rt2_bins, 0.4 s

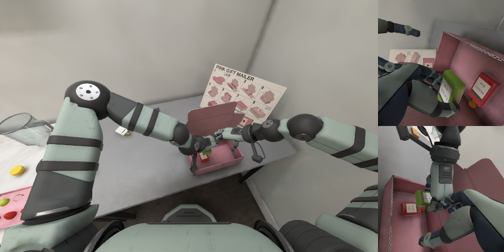R 397 -155 975, 4 7 -100, 50 86 8, 65, tips 12 -1 105, 17 72 106, 4 80 105, -11 81 102. L 422 -80 915, 39 9 -91, -27 96 -2, 42, tips 13 -9 105, 18 -64 105, 3 -63 106, -11 -59 102. Base. Head 0 52. Camera 128 -2 1453, 61 0 -79, 0 -100 0

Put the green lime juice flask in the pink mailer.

0 128 128 128 128 128 128 24 128 128 128 126 123 130 126 123 129 128 128 128 126 128 78 128 128 128 171 129 122 127 128 132 127 128 130 127 128 129 128 128 128 128 128 128
